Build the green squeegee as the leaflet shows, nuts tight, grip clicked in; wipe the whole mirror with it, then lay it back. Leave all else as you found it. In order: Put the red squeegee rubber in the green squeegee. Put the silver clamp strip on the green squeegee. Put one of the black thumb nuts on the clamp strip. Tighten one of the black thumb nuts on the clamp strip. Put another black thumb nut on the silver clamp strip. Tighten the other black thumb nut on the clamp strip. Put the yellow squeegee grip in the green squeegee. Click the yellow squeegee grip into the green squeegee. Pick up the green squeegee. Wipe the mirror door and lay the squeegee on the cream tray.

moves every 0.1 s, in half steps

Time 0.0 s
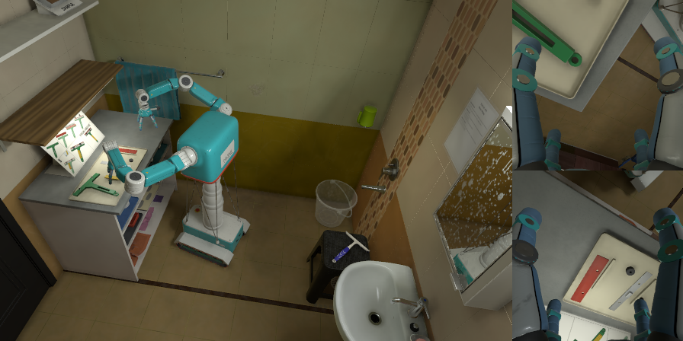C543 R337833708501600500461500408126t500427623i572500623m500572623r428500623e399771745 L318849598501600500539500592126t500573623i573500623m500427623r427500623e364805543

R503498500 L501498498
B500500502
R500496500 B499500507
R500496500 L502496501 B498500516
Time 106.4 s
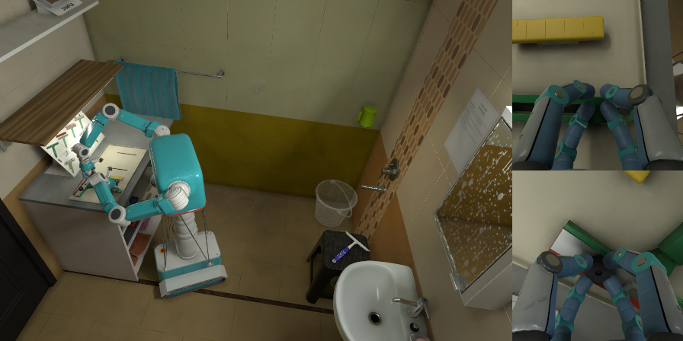C543 R261879623500600500468500405019t500485622i517500622m500517622r484500622e301785667 L304878604509582557579460546012t500513623i513500623m500487623r487500623e347845515

R501502496501498498500t500513493i480499489m500479488r520499489
R501500496t500505498i492500497m500492497r507500497
R502498497t500499500i501500500m500501500r499500500 Lm500497501r492500503
Rt500498500i502500500m500502500r498500500
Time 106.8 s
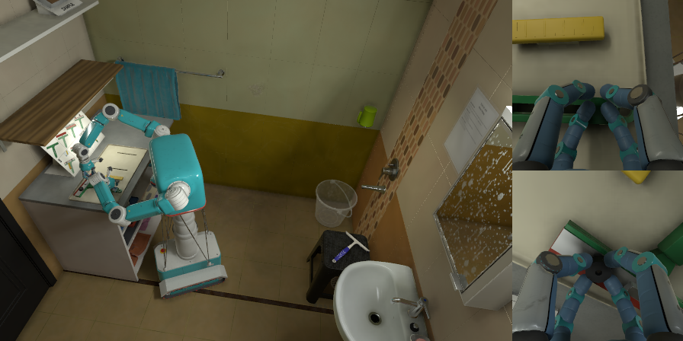C543 R261878623501600500469500405023t500483622i518500623m500519623r482500623e301786666 L304878604509582557579460546012t500513623i513500623m500487623r486500623e347845515

R501500496500492500500t500497499i503500499m500502499r498500499 Lm500496501
R500500497500456500500t500496499i504500499m500503499r497500499
R500502497500420500500t500497500i503500500 Lr493500504
R500504500502402501500r498500500
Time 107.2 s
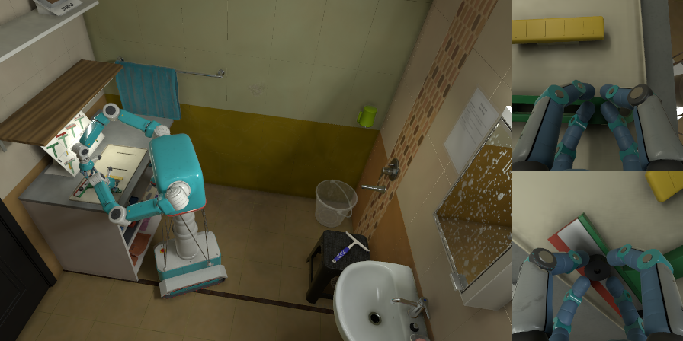C543 R261878623500600500500500400029t500479621i521500622m500522622r479500622e301787668 L304878604509582557579460546012t500513623i513500623m500487623r486500623e347845515

R501504498502396501500t500498501i502500501m500502501r497500501e499518526
R500502497500394500500t500497501i502500501m500502501r497500501
R500502497501396498500i502500501
R498504499501396498500t500498501r498500501
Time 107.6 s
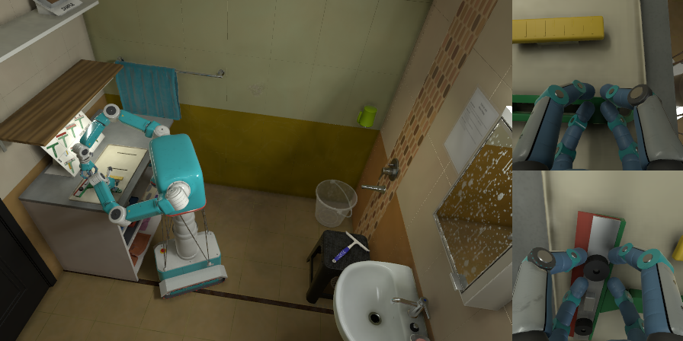C543 R261878623500600500570500429034t500477623i523500623m500524623r477500623e300790670 L304878604509582557579460546013t500513623i513500623m500486623r487500623e347845515

R500504497500396500500i501500500m500501500
R498504499500396500500i501500500 Lm500498501
R498502499502396501500
R500502497500396500500e503512524
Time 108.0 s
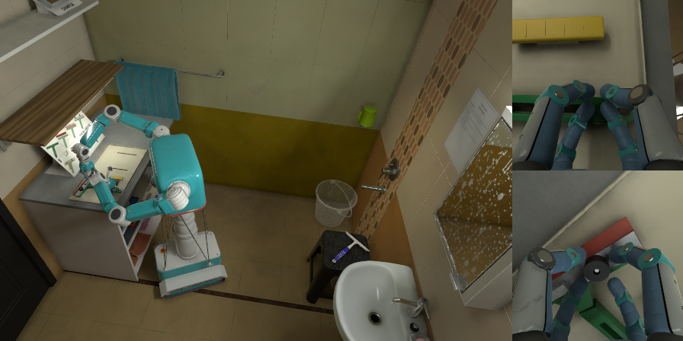C543 R261878623499600500600500508036t500476623i524500623m500525623r475500623e300793673 L304878604509582557579460546013t500513623i513500623m500486623r487500623e347845515

R502504497500396500500
R500504497500396500500
R500504497501396498500
R500502497500396500500
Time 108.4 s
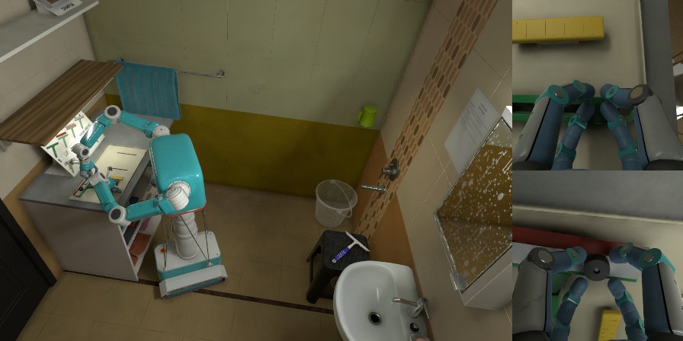C543 R261878623500600500565500576036t500476623i524500623m500525623r475500623e299795674 L304878604509582557579460546013t500513623i513500623m500486623r487500623e347845515

R500502497500396500500
R498502499500396500500e504512522 Lm500499501
R498502499500396500500
R500502497500396500500
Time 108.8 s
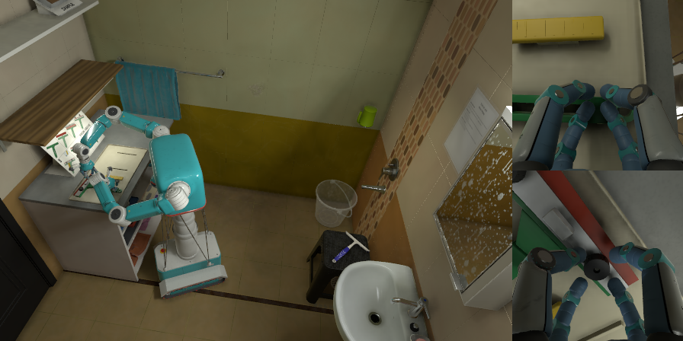C543 R261878623500600499503501600036t500476623i524500623m500525623r475500623e299797676 L304878603509582557579460546013t500513623i513500623m500486623r487500623e347845515

R501504498503396500500
R500504497502396501500
R500502497500396500500
R500504497501396498500e504508518
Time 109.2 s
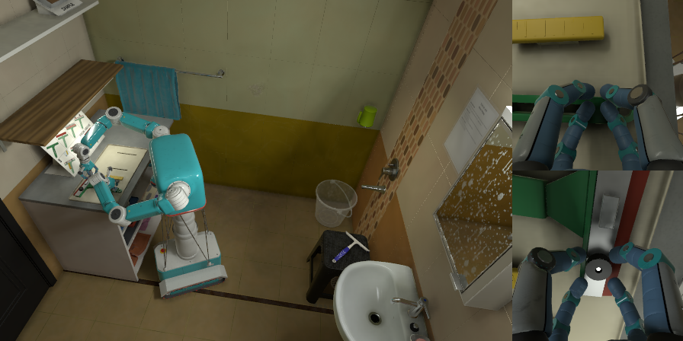C543 R261878623500600500425500566036t500476623i524500623m500525623r475500623e299800677 L304878604509582557579460546013t500513623i513500623m500487623r487500623e347845515

R500504497501396498500
R498502496500396500500
R498502499500396500500
R501502498501396498500
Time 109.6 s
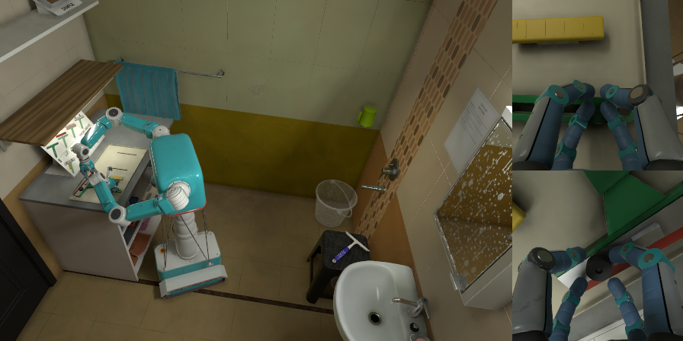C543 R261878623500600500400500495036t500476623i524500623m500525623r475500623e299801678 L304878604509582557579460546013t500513623i513500623m500487623r487500623e347845515

R500504497501404498500
R500504497500438500500
hold
R500502497
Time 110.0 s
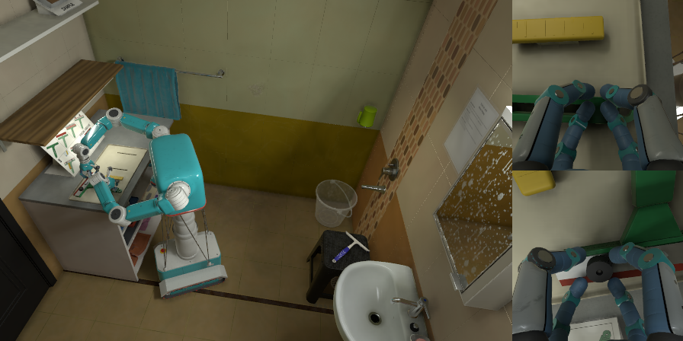C543 R261878623500600500409500459036t500476623i524500623m500525623r475500623e299803678 L304878604509582557579460546013t500513623i513500623m500487623r487500623e347845515

Rt500505500i496500500m500496500r505500500 Lm500499501r493500503
Ri490500500m500490500
Rt500505500i493500500r506500500
Rt500505500i495500500m500495500r506500500
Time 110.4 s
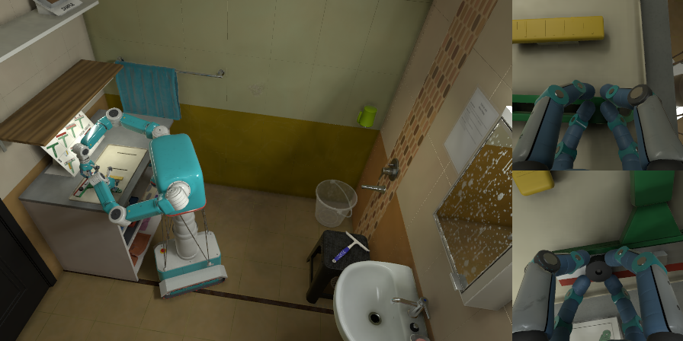C543 R261878623500600499409500459025t500481623i519500624m500519624r480500623e299803678 L304878604509582557579460546012t500513623i513500623m500487623r487500623e347845515

Rt500505500i500500499m500501500r506500500
Rt500507497i488500495m500487494r511500495
Rt500514492i477500487m500476486r520500487
Rt500514491i475500486m500474485r521500486
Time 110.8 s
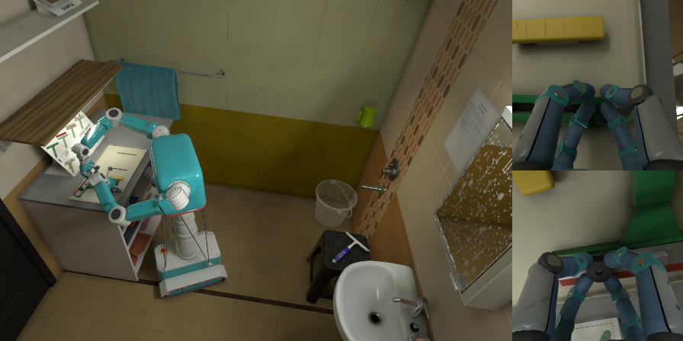C543 R261879623500600500409500459021t500484623i518500623m500519623r484500623e299803678 L304878604509582557579460546012t500513623i513500623m500487623r487500623e347845515

R500502497500506500500t500512493i478500488m500476487r518500489
R500502497500542500500t500512493i477500487m500475486r518500489e505496513
R500500497500582500500t500513492i475500485m500473484r520500488 Lm500498500r493500502
R500500497500602500500t500514492i474501484r521501487
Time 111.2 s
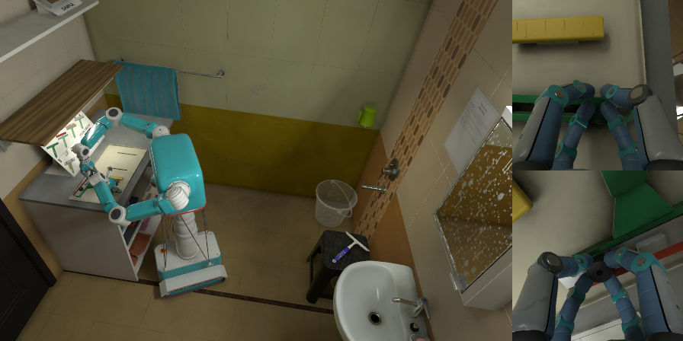C543 R261879623500600499400500499020t500485622i518500623m500518623r485500622e299802678 L304878604509582557579460546012t500513623i513500623m500487623r487500623e347845515

R500502497500604500500r521501487
R500502497500604500500i473501484m501472483r522501487e505494511
R500500497500604500500t500516490i471501481m501471481r523501485
R498502499500606500500m501471481r523501485 Lr492500503
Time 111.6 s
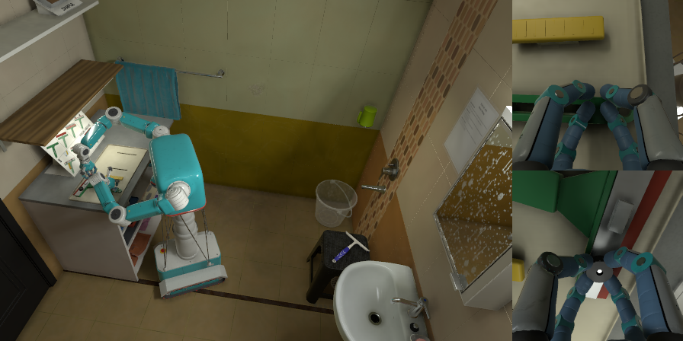C543 R261879623500600499428500569020t500485622i518500623m500518623r485500622e299800677 L304878604509582557579460546012t500513623i513500623m500487623r487500622e347845515

R497502498500606500500t500514491i473501483m501472483r521501487
R498500496500606500500t500516490i471501481m501471481r523501485e505494511
R498500499500604500500t500519488i467501477m501467477r527501481 Lr492500504
R498502499500604500500t500522485i464501472m501463472r531501476 Lm500497502
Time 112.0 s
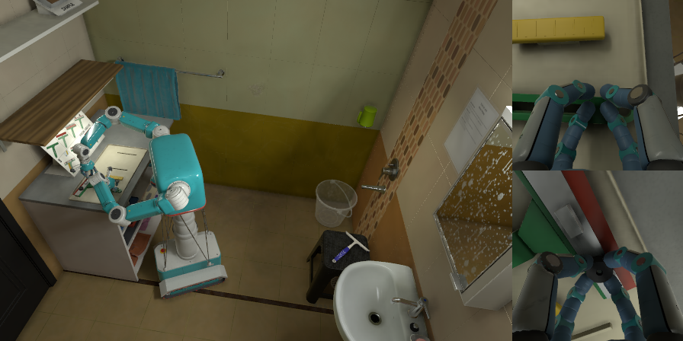C543 R261879623500600500498500600020t500485622i517500623m500518623r485500622e299798676 L304878604509582557579460546012t500513623i513500623m500487623r487500623e347845515

R500502497500606500500t500523484i463501470m501462470r532501475
R500500497500606500500t500520487i465501474m501464474r529501479e506492512
R500500497500604500500t500515492i471501481m501470481r523502486
R501500496500604500500t500515491i470502480m502470480r523502485
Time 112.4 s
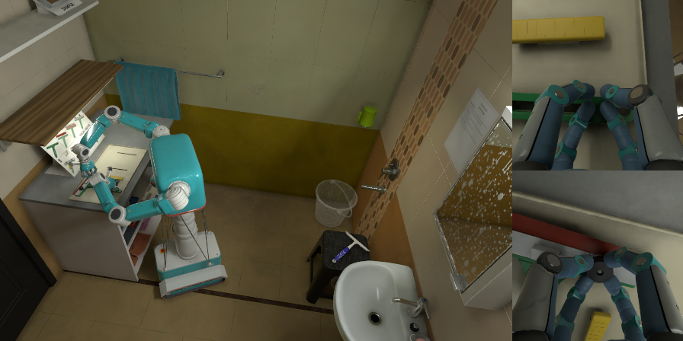C543 R261879623500600501562500579019t500485621i518500623m500518623r485500621e299796675 L304878604509582557579460546012t500513623i513500623m500487623r487500623e347845515

R501500496497604500500i470502480m502469480r523502485e505492511
R501500496497604500500t500517490i468502479m502468479r525502484
R502502497500602500500t500519488i466502475m502465475r528502481
R503502495500582500500t500522486i463502471m502463471r531502477 Lr491500503
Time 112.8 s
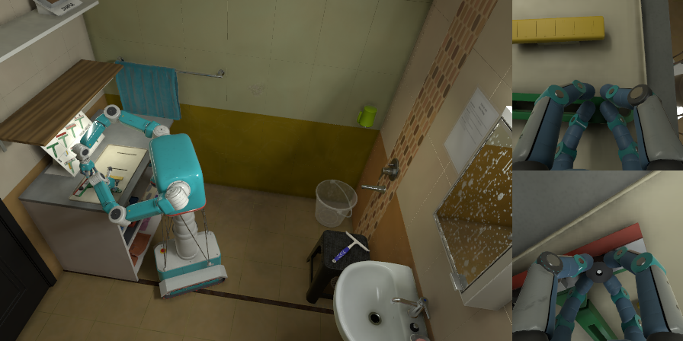C543 R261879623500600501600500506019t500485622i517500622m500517623r485500622e300794673 L304878604509582557579460546012t500513623i513500623m500487623r487500623e347845515

R502500494500560500500t500523484i462502469m502462469r532502475
R502500494498550499500i463502470m502464471r532502475
R502500494498548499500i464502471m502464472r532502476 Lm500496501
R502502494500548500500i464502471m502464472r532502476 Lr491500504
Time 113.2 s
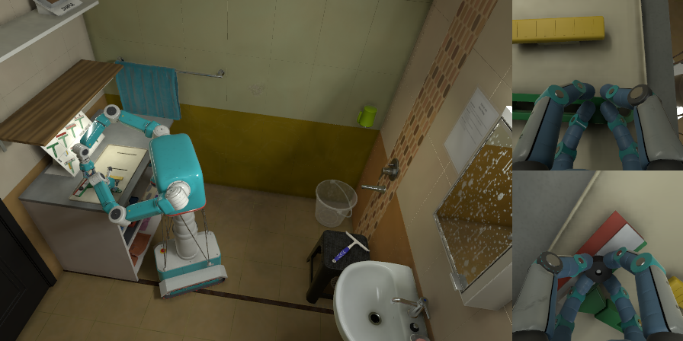C543 R261879623500600500595500470019t500485622i517500622m500517622r485500622e300793672 L304878604509582557579460546012t500513623i513500623m500487623r487500623e347845515

R502502494500548500500i464502471m502464472r531502476
R502500494500548500500t501523485i464502472m502465473r531502477e505496511
R502500494500546500500i464502472m502465473r531502477 Lm500497502
R502500494500530500500i464502472m502465473r531502477
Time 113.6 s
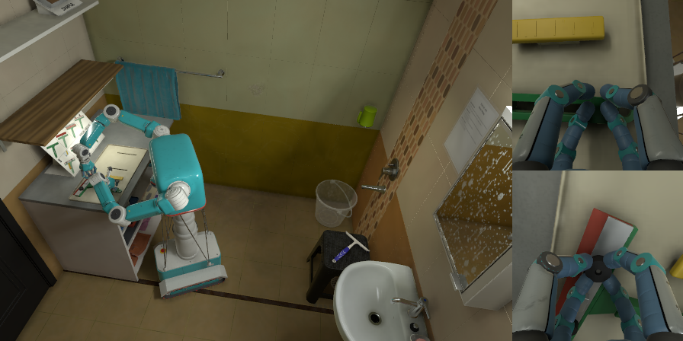C543 R261879623500600501581501442019t500484622i517500622m500516622r485500622e300791671 L304878603509582557579460546013t500513623i513500623m500487623r487500623e347845515

Ri464502472m502465473r531502477
Ri464502472m502465473r531502477
Ri464502472m502465473r531502477
R499500494498506499500t501523485i464502472m502465473r531502477
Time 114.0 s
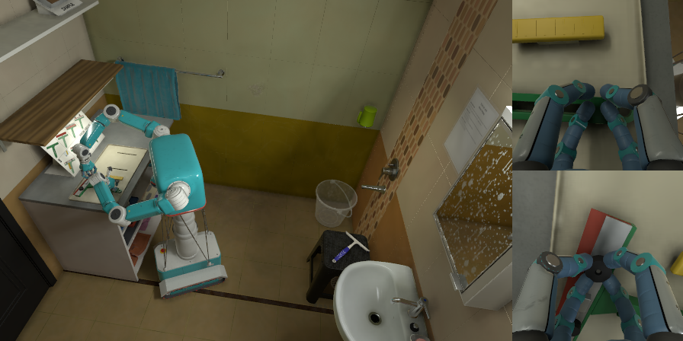C543 R261879623500600501580501441019t500484622i517500622m500516622r485500622e300791671 L304878603509582557579460546013t500513623i513500623m500487623r487500623e347845515

R499500494498514499500i464502472m502465473r531502478 Lm500497501
R499500494500524500500i464502472m502465473r531502478
R499500494499536502500i464502472m502465473r531502478
R499500494499544502500i464502472m502465473r531502478
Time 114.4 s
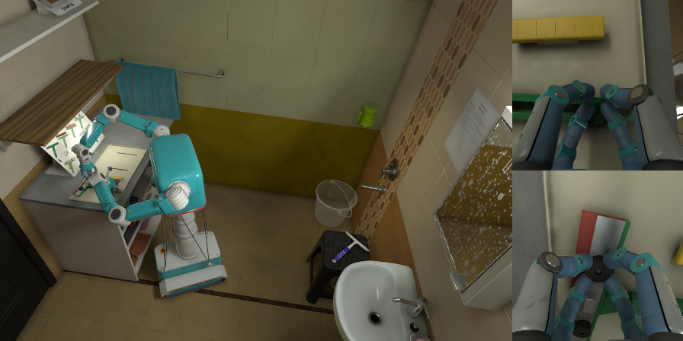C543 R261879623500600501571501430019t500484622i517500622m500516622r485500622e300790671 L304878603509582557579460546013t500513623i513500623m500487623r487500623e347845515

R499500494500550500500i465502472m502465473r531502477
R499500494500552500500i465502472m503465473r531502477 Lr492500503
R499500494498552499500i465502472m503465473r531502477
R499500494498550499500t501523485i464502472m503465473r531502477e504494508
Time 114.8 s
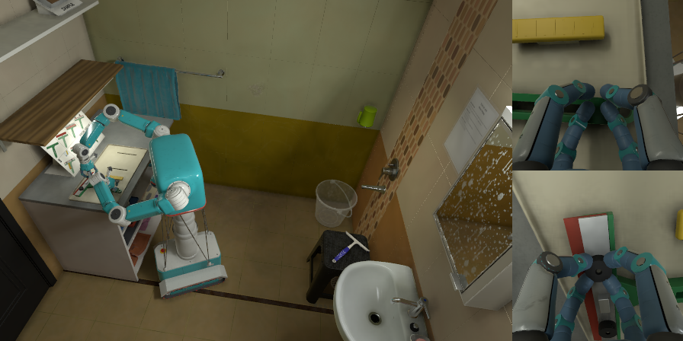C543 R261879623500600501543500410019t500484622i517500622m500517622r485500622e300789670 L304878603509582557579460546013t500513623i513500623m500486623r487500623e347845515

R500500493500552500500t501523485i464502472m503465473r530502478
R503500492500548500500t501522485i462502471m503465473r529502479
R502502494500532500500t501522485i462502471m503466473r527502480
R502500494t501523485i462501470m503466474r527502481 Lm500498501
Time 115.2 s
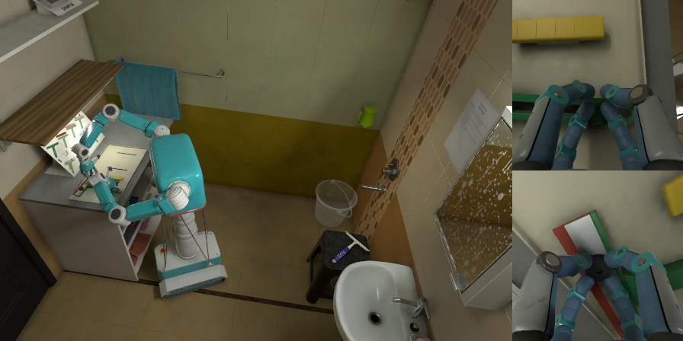C543 R261879623500600501514501401019t500484622i518500623m500516622r486500621e300787668 L304878603509582557579460546013t500513623i513500623m500486623r486500623e347845515

Rt501523485i462501470m503466474r528502480
Rt501523484i462501469m503466473r528501479
Rt501518489i469501479m502473482r523501486
Rt500507497i488500495m501490495r509500496
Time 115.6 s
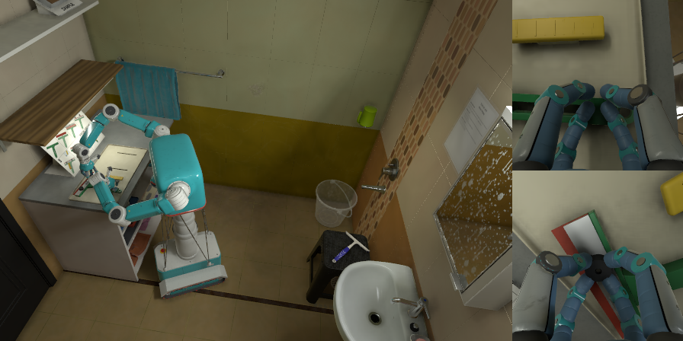C543 R261879623500600501514501401019t500483622i518500623m500516622r485500622e300787668 L304878603509582557579460546013t500513623i513500623m500486623r486500623e347845515

Rt500499500i501500500m500501500r499500500
Rt500498500i502500500m500502500r499500500 Lr493500503
Rt500498500i503500500m500503500r498500500
Rt500497500i503500500m500504500r497500500
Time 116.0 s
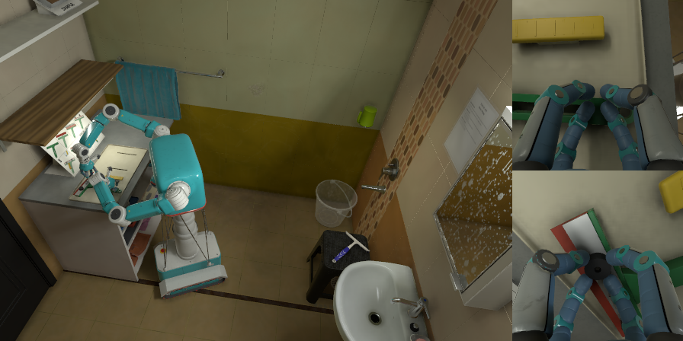C543 R261879623500600501513501401026t500479623i521500623m500518622r483500622e301787668 L304878603509582557579460546013t500513623i513500623m500486623r486500623e347845515

Rt500495500i505500500m500506501r493500500
Rt500495500m500506501
Rt500497500r495500500
Rr497500501 Lm500499500
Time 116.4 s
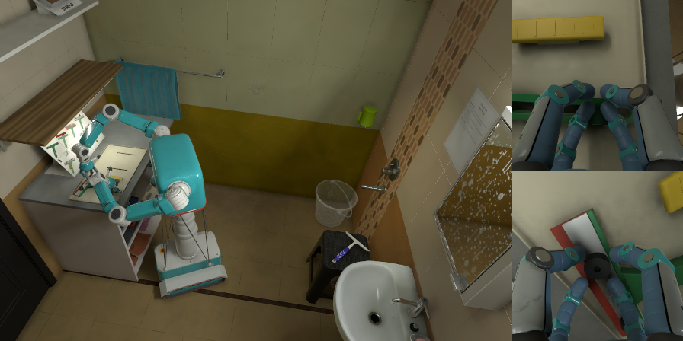C543 R261879623500600501513501401036t500475623i525500623m500524623r476500622e301787668 L304878603509582557579460546013t500513623i513500623m500486623r486500623e347845515

hold
R500494497
R500482497
R500472497
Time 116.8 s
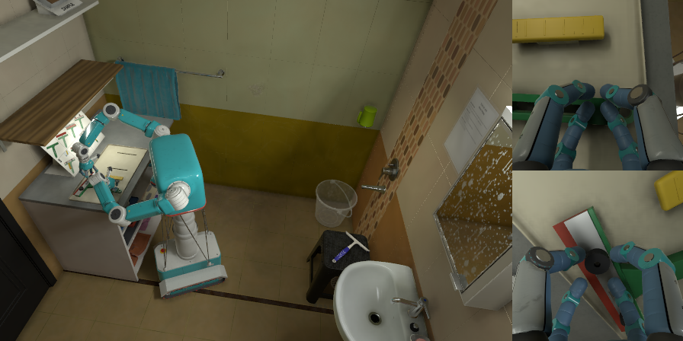C543 R261876623500600501513501401037t500475623i526500623m500525623r475500623e301786668 L304878603509582557579460546013t500513623i513500623m500486623r487500623e347845515

R501470498
R500474497
R500484497 Lm500499501
R500492497
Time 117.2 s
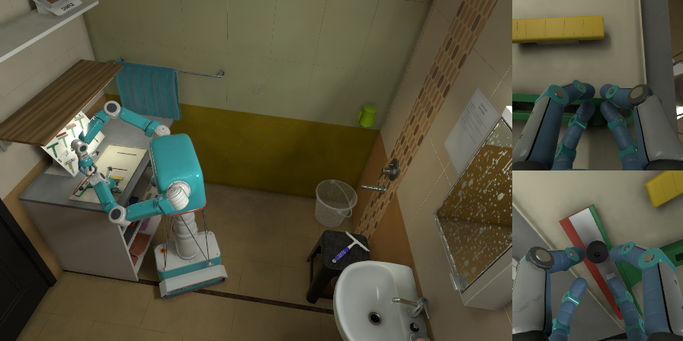C543 R261870623500600501513501401037t500475623i526500623m500525623r475500623e302783669 L304878603509582557579460546013t500513623i513500623m500486623r487500623e347845515

hold
hold
hold
hold
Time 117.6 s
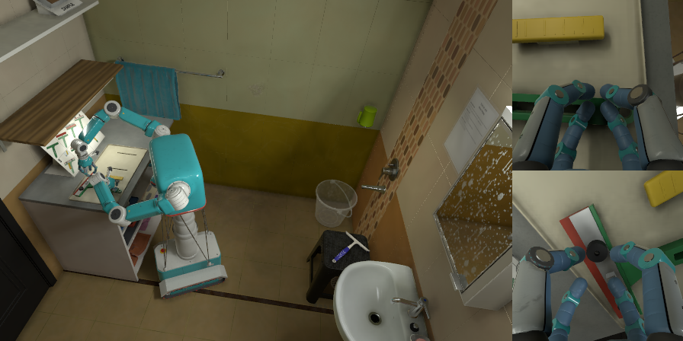C543 R261870623500600501513501401037t500475623i526500623m500525623r475500623e302783669 L304878603509582557579460546012t500513623i513500623m500487623r487500623e347845515

hold
R498504499
Lr493500502
hold
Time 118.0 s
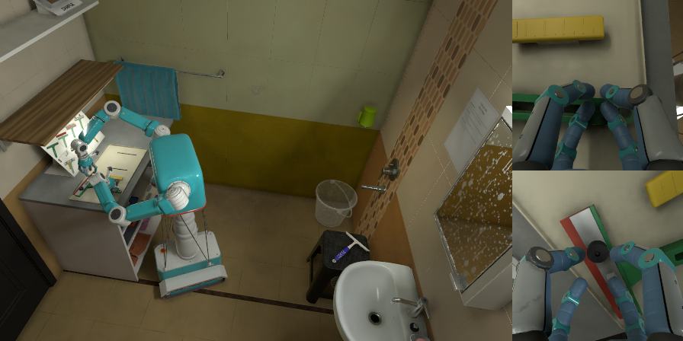C543 R261870623500600501513501401037t500475623i526500623m500525623r475500623e302783669 L304878603509582557579460546012t500513623i513500623m500487623r487500623e347845515

hold
R510504500500496500500t500492500i508500500m500509500r491500500 L501494496
R517504500500492500500t500491500 L500480493
R514502498t500493500 L500480493m500499500r497500502e487470518
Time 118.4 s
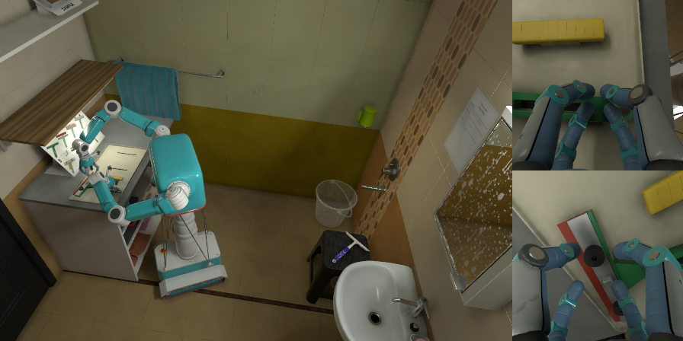C543 R263871623500600501517501401051t500467623i531500623m500531623r468500623e303783670 L304876603509582556579460546013t500513623i513500623m500486624r481500625e347844514

Lm500501499r504500499e486464517
R502502497500498500500 L501498496t500504500i503500500m500498499r502500498e486464517
R516504499500492500500 L500486486499502504500t500512500i512500500m500489500r493500498e489468509
R536504501500484500500 L502472472499502509500t500520500i520500500m500480500r483500499e492472497
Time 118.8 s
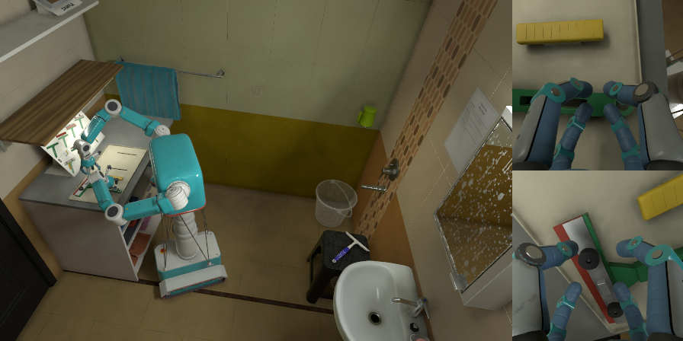C543 R265871623500600500519500402054t500466623i533500623m500533623r466500623e303782671 L304874602508582556580461546020t500517623i516500623m500484623r482500623e345838511

R553504501500476500500 L505468452497502518500t500525500i526500500m500475500r476500500
R560504501500472500500 L508474437494502525500t500526500i528500500m500472500r473500500
R563504501500470500500 L508478427494504530500t500527500i529500500m500471500r472500500
R565506502501468498500 L507478424492504531500t500527500i529500500m500471500r471500500
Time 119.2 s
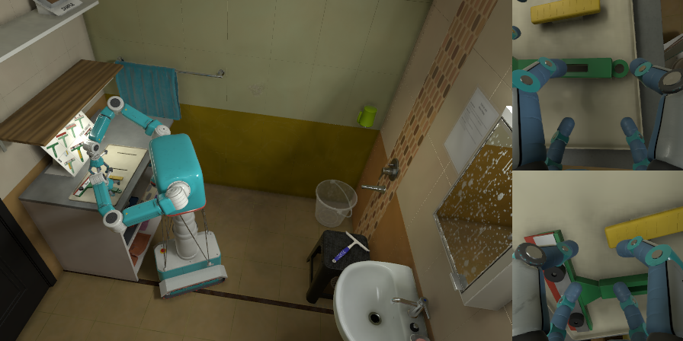C543 R277871624500600500538500408054t500466623i533500623m500534623r466500623e306779676 L305867590495585553586477545082t500549624i547500624m500453624r453500624e348834498

R563506501501470498500 L507476424492504531500t500522500i526500499m500474499r474500499
R560504501500472500500 L507478424492504531500
R553504501500476500500 L507478424492506531500t500507499
R543504498500480500500 L507478424492506531500i502500500
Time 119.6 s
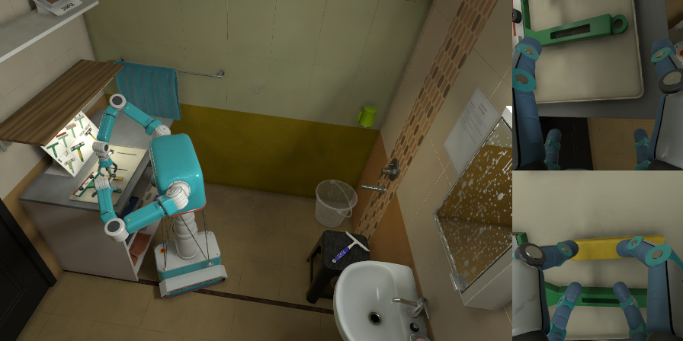C543 R291872625500600500558501419054t500466623i533500623m500534623r466500623e308778679 L306861572473584548591505542126t500571623i573500623m500427623r427500623e355831482

R531504498501484498500 L507478424494504530500e528498461
R521504498501484498500 L507478424495504531500e532504462
R511502498500456500500 L507480421494504533500e535498461
R502502497500420500500 L506480423492504531500
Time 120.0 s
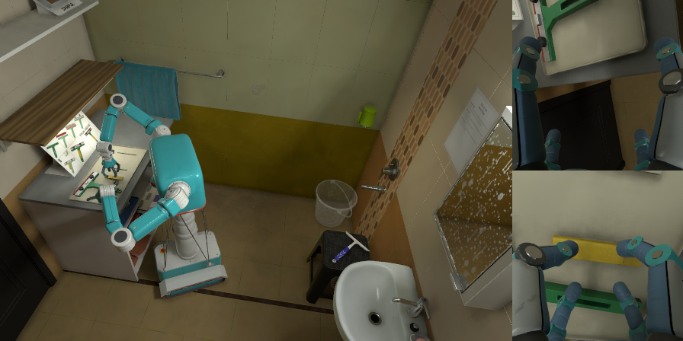C543 R295872626500600500578501437054t500466623i533500623m500534623r466500623e309777680 L307856555455577545588528538126t500573623i573500623m500427623r427500623e366831468

R500502497500400500500e505516531 L507480424492504531500
R497502498500396500500 L506480423492504531500
R500502497500396500500 L507480421492504531500
R500502497500396500500 L507480421492504531500
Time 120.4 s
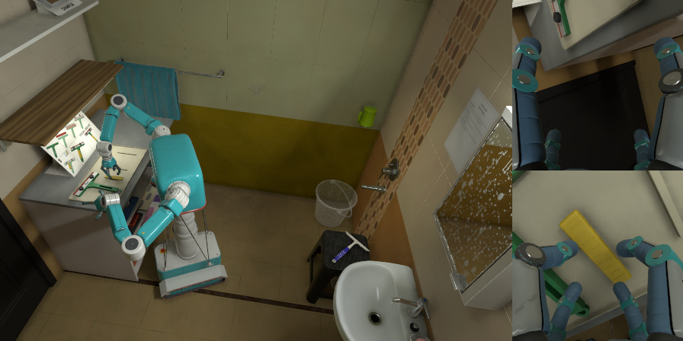C543 R295872626500600500600500500054t500466623i533500623m500534623r466500623e308780682 L308851541441569543581548534126t500573623i573500623m500427623r427500623e382829456

R500502497502396501500e505514528 L506480423494504533500
R500502497502396501500 L506480423494504533500
R500504497500396500500 L506480423494506530500
R500504497500396500500e506516529 L506480423494506530500
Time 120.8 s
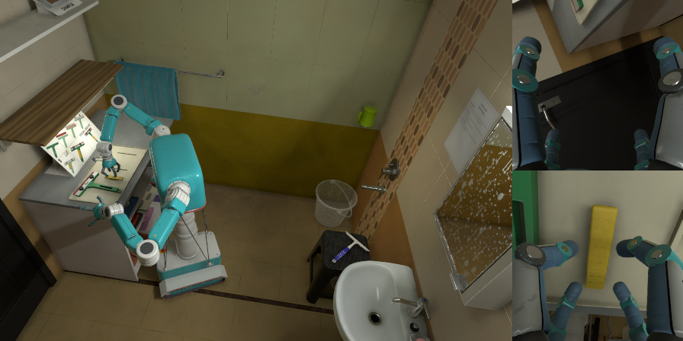C543 R295872626500600500564501577054t500466623i533500623m500534623r466500623e308782684 L309845524426553542566570528126t500573623i573500623m500427623r427500623e400825448

R500502497502396501500 L506482423492504531500
R501502496502396501500 L507482421492504531500
R500502497501396498500 L505480420494504533500
R497502498501396498500e508512527 L505482420494504533500
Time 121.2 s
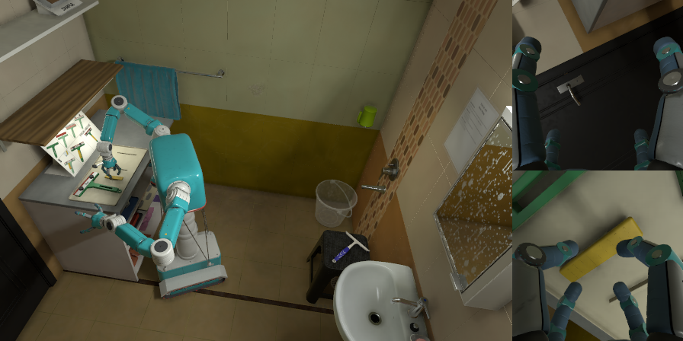C543 R296872626500600500492500600054t500466623i533500623m500534623r466500623e307784685 L311839507416536542547585522126t500573623i573500623m500427623r427500623e417819446

R498502496500396500500 L504482419492506531500
R499502494500396500500 L502480418492504531500e525450503
R500504497500400500500 L500476421494504530500e510444507
R497504498500406500500e509510526 L501480430495506528500e504464505
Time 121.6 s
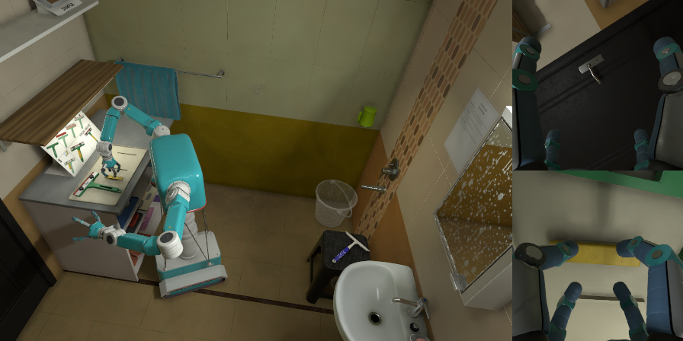C543 R296872626500600499426500567054t500466623i533500623m500534623r466500623e307785686 L312834492411518542527595516126t500573623i573500623m500427623r427500623e427806447

R498502496500404500500 L501486437494506525500
R499500494500400500500 L503488441497504522500
R500504497502396501500 L502492452497502518500
R498504499502396501500e508512523 L500494466496502512500
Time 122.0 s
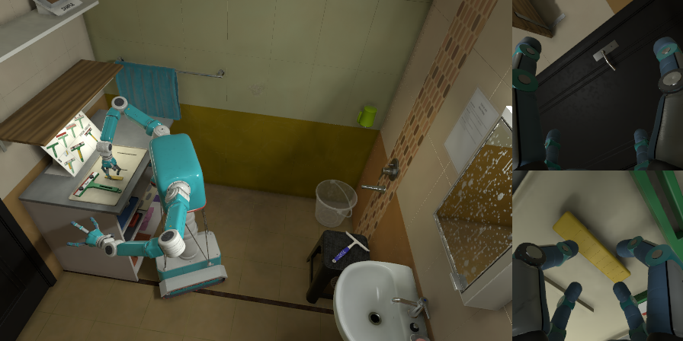C543 R295872626500600500400500508054t500466623i533500623m500534623r466500623e307787687 L313831483411507545514598513126t500573623i573500623m500427623r427500623e429804447

R500502497501396498500 L497498476
R499500494501396498500 L498500486500500503500
R498502496500422500500
R500504497500464500500e509506521 L498504496
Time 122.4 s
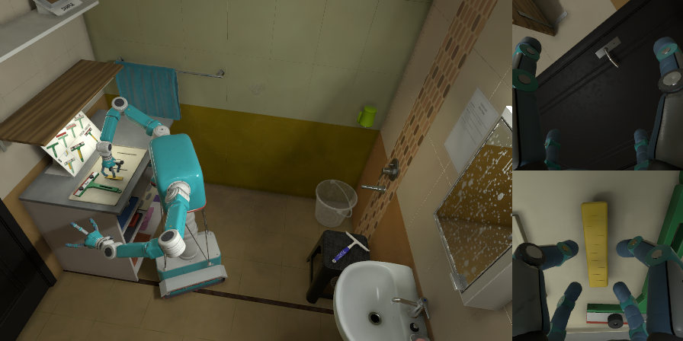C543 R295872626500600500419500442054t500466623i533500623m500534623r466500623e307788687 L313830480411504545511599512126t500573623i573500623m500427623r427500623e429804447

hold
hold
hold
hold
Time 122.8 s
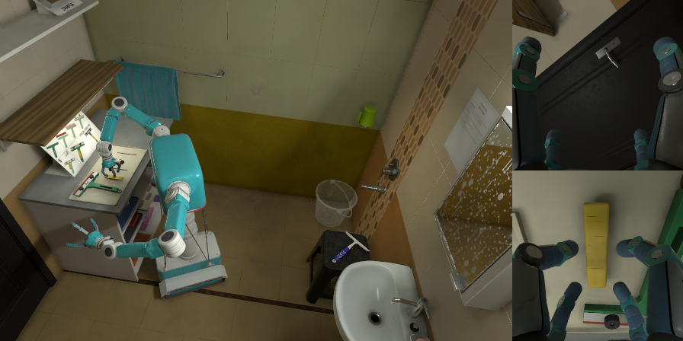C543 R295872626500600500421500438054t500466623i533500623m500534623r466500623e307788687 L313830481411504545511599512126t500573623i573500623m500427623r427500623e429804447

hold
L494504491
hold
hold
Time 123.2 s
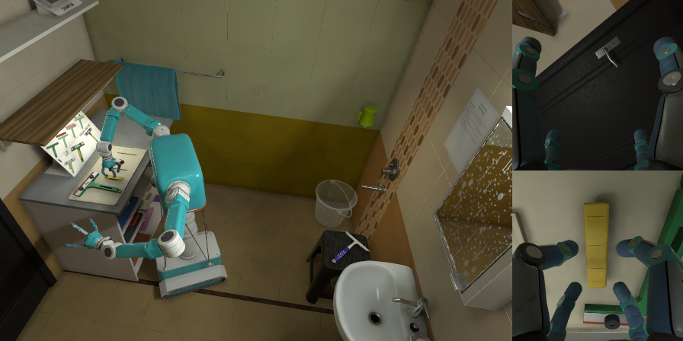C543 R295872626500600500421500439054t500466623i533500623m500534623r466500623e307788687 L312830480411505545511599512126t500573623i573500623m500427623r427500623e429805447

L496502495
hold
hold
R500512497
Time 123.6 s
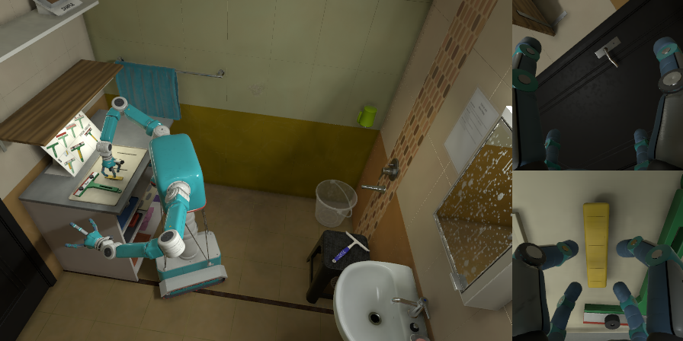C543 R295872626500600500421500439054t500466623i533500623m500534623r466500623e307788687 L312830480411505545511599512126t500573623i573500623m500427623r427500623e428805447

R501526498
R501532498
R500532497
R500530497 L497504493
